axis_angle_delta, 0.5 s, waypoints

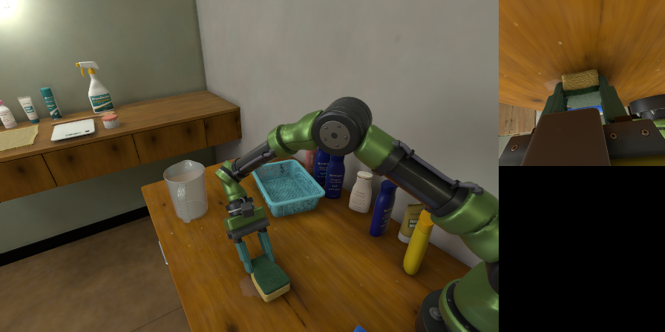R 394 110 25, -57 21 -79, -34 -94 0, 47. Camera 105 430 532, 60 -63 -49, -74 -67 -5

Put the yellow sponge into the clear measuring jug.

position: 3.5 0.4 0.0; rotation: -0.87 -0.22 0.44 0.4; gripper: 4.6
